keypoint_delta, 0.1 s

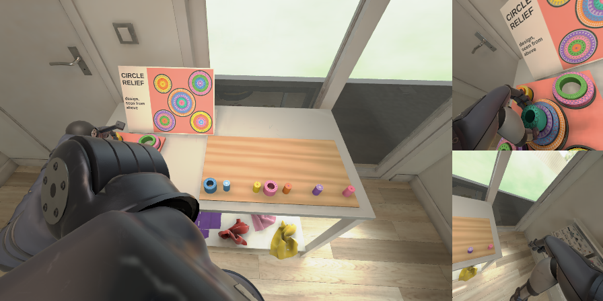R 405 262 143, 0 100 0, 76 0 66, 96, tips 15 -12 123, 21 106 124, 4 106 125, -13 107 122, -28 104 102. L -451 622 505, 1 100 1, 38 0 -93, 42, tips 15 -16 124, 24 -73 125, 6 -73 125, -10 -42 56, -22 -42 51. Base. Head 49 52. Camera 712, 0 79 62, 100 0 0

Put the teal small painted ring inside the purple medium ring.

R500500500 L500504499500500517500500484t501480496i499510498m500510497r500500500l500500500 B500500500
